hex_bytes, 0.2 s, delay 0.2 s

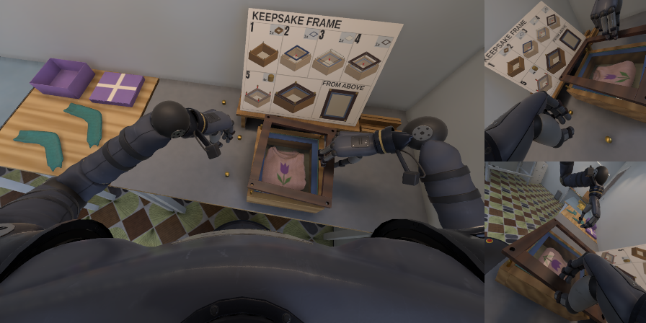R 268 541 238, -11 99 3, -97 -11 20, 21, tips 17 27 124, 24 64 126, 6 63 125, -10 43 56, -22 42 51. L -58 514 297, 0 100 0, -71 0 -71, 12, tips 15 -33 125, 21 -60 126, 4 -60 125, -13 -61 121, -27 -63 109. Base. Head 0 66. Camera 1467, 0 91 41, 100 0 0

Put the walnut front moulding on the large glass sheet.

7E180A839800800800EE17EF7FD801800800800800800800800800800800800800800800800800800800E09800800800800800800800800800800800800800800800800800800800800
